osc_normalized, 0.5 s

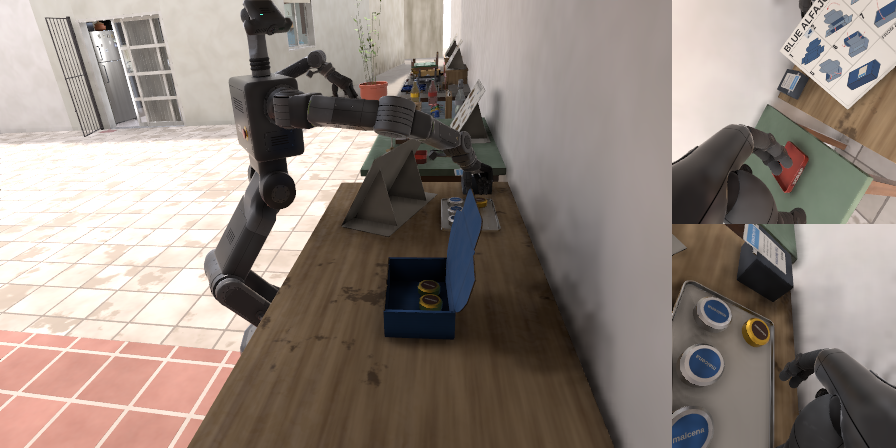R 571 -397 103, 8 -22 -97, 90 43 -2, 76, tips 15 1 125, 24 93 125, 7 93 125, -10 40 66, -21 39 60. L 427 311 341, 22 15 -97, -57 82 0, 44, tips 15 -17 124, 23 -76 125, 6 -76 125, -10 -40 67, -21 -39 59. Base. Camera -364 -1472 664, 33 85 -42, 91 -40 -8

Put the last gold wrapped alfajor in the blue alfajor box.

[0.450, 0.466, -0.083, -0.113, -0.090, 0.000, -0.59, 0.000, 0.000, 0.000, 0.000, 0.000, 0.000, 0.000, 0.000, 0.000, 0.000, 0.000, 0.000, 0.000, 0.000, 0.000, 0.004, 0.005, -0.003, -0.001, 0.003, 0.000, 0.08, 0.000, 0.000, 0.000, 0.000, 0.000, 0.000, 0.000, 0.000, 0.000, 0.000, 0.000, 0.000, 0.000, 0.000, 0.000, 0.000, 0.000, 0.000]
